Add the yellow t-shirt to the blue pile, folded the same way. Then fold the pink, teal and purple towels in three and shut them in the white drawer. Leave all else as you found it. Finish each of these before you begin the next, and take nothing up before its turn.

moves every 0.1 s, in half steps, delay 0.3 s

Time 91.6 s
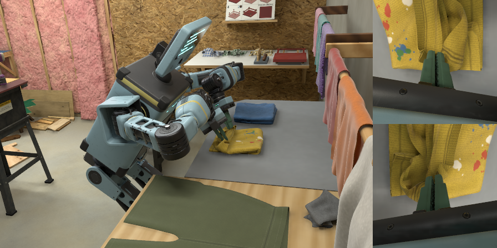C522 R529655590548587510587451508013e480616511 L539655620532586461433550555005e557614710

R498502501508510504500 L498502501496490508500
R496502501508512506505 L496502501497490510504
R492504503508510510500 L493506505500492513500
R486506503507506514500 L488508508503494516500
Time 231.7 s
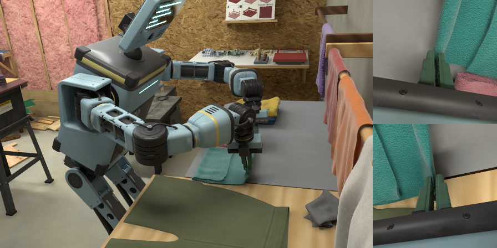C522 R540650525515597519595490472006e465600476 L554650572502597476404509528005e537599662

R454480514497502491500 L456478514499500492500
R452482515497500491500 L454482514499500490500
R452492513497500491500 L452492513497502491500
R452500515499500490500 L452500513497502491500
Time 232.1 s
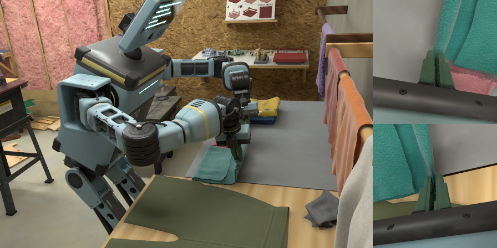C522 R532644528523596516594483471006e458597471 L546644575509596474405517528004e537595667

R450508516499500490500 L454508514497500491500
R452512515497500491500 L454512514496500489500
R456516514497500491500 L456516514499500490500
R460520514497500491500 L462520512499502490500
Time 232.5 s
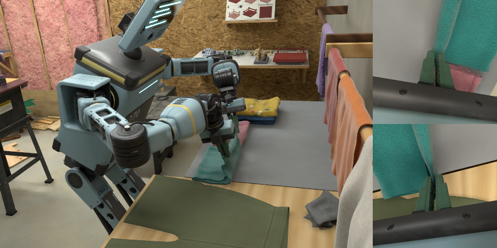C522 R521643531530594515593475472006e452597467 L536642578517594472407525528004e536595671

R464526511497500492500 L465526510497502491500
R467530510497500492500 L470530511497500492500
R473532508497502492500e485512495 L474534509499500492500e499514498
R477532508497502492500 L477534506499500492500
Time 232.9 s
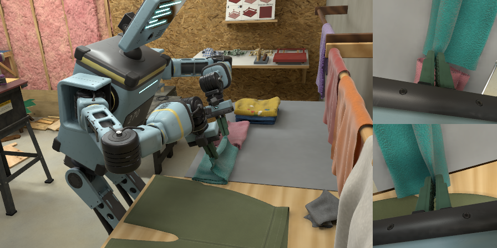C522 R512646534537592512590467472006e447600465 L527646581524592469410533528004e536598672

R481532507498500494500 L480530505498500494500
R484532503498500494500 L485530505498500494500
R488528502498500494500 L489528504498502494500
R491524503499500496500 L491524503499502496500
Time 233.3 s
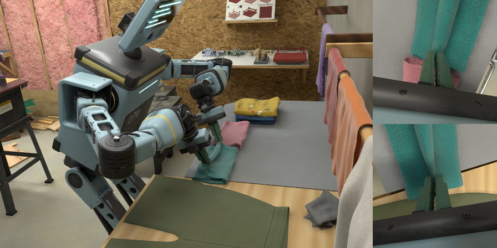C522 R506654536543590510588461472006e444604464 L521654583530590468412539527004e536602672

R494514502 L494514502499500498500
R498504501499500498500
hold
hold
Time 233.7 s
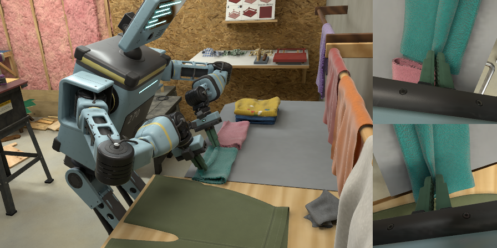C522 R504659537545589509587459472006e443607464 L519658584532589466413542528004e535605672

R502500499501500502497 L500500500500500500496
R502498499501500504503 L502498499501500502504
R500498500501500504500 L502498499501500504500
R500498500501500504504 L500498500502500506505
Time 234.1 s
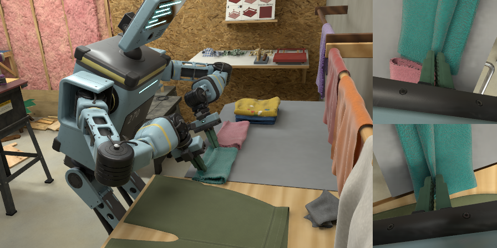C522 R504659537545589509587459472006e443607464 L519659584532589466413542527003e535605671

R500496500501500504500 L498498501502500506500
R500496500502500506505 L500498500501500504505
R500498500502500506500 L500498500501500504500
R500500500502500506506 L500498500502500506505
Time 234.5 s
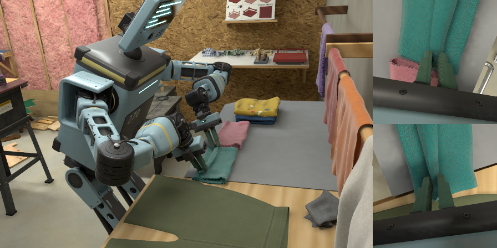C522 R504658537543590510588461472011e443606464 L519658584529590467412539528012e535605672

R498500501502500506500 L498498501503500508500
R498500501503500508500 L498500501503500508500
R494500502503500509500 L494502502503500509500
R491502503504500511500 L491502503502500512500
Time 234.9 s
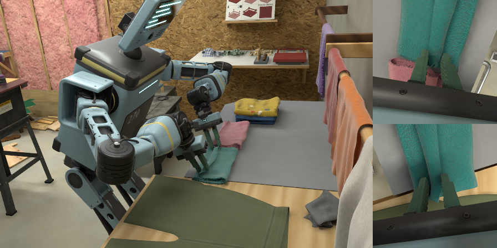C522 R504658537539591511589465471023e444606464 L519658584526591468411535528022e535604672

R485502505505500513500 L485502505503500514500
R480502505505500515503 L480504505505500515503
R477504506503500516500 L477504506505500515500
R475504507503500516500 L473504508505500515500
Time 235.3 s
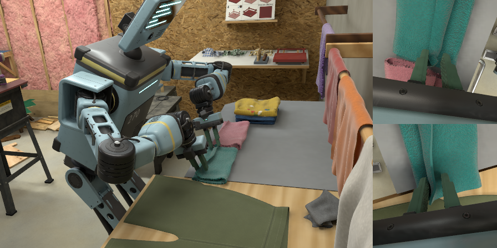C522 R502658538531594514592474470023e444605464 L517658584517594471408526529022e535604672

R474502509506500517500 L474502509505500515500
R473500508506500517500 L473498508504500518500
R473498508506500517500 L473496508504500518500e501494502
R475494507504500518503 L476496509506500517503
